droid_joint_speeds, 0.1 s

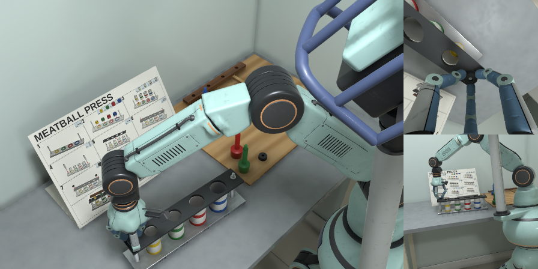R joints -41 36 80 -7 57 -39, 422 382 122, 0 1 -100, 11 99 1, 21, tips 0 -18 146, 16 9 146, -17 10 146. Torso joints 239. Base. Camera -61 787 1128, 39 -57 -73, -83 -56 0

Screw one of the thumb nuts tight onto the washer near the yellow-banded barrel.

[0.00, 0.04, -0.07, 0.01, 0.09, 2.05, 0.96, 0.000, 0.000, 0.000, 0.000, 0.000, 0.000, 0.000, 0.000, 0.000, 0.000, 0.000, 0.000, 0.00]
